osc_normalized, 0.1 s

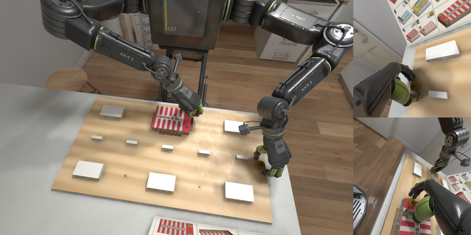R 364 61 55, -1 -2 -100, 24 97 -2, 36, tips 15 21 124, 24 72 125, 6 72 125, -10 41 65, -21 39 59. L 540 340 27, 0 -1 -100, -86 -50 0, 40, tips 15 -19 124, 24 -74 125, 6 -74 125, -10 -40 66, -22 -39 60. Base. Camera 777 59 636, -54 -6 -84, -14 99 2

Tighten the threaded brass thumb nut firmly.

[0.002, -0.001, 0.002, -0.012, 0.006, 0.159, 0.25, 0.000, 0.000, 0.000, 0.000, 0.000, 0.000, 0.000, 0.000, 0.000, 0.000, -0.006, 0.004, 0.000, 0.000, 0.000, 0.000, 0.000, 0.000, 0.000, 0.000, 0.000, 0.17, 0.000, 0.000, 0.000, 0.000, 0.000, 0.000, 0.000, 0.000, 0.000, 0.000, 0.000, 0.000, 0.000, 0.000, 0.000, 0.000, 0.000, 0.000]
